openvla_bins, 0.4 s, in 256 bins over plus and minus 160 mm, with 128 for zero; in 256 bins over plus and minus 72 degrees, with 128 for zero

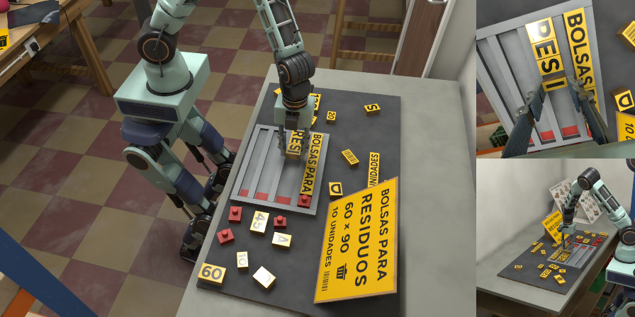R 159 -25 1063, 9 65 75, 96 15 -24, 43. Base. Camera 869, -8 -66 -75

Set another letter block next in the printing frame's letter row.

129 127 132 128 128 128 62 128 128 128
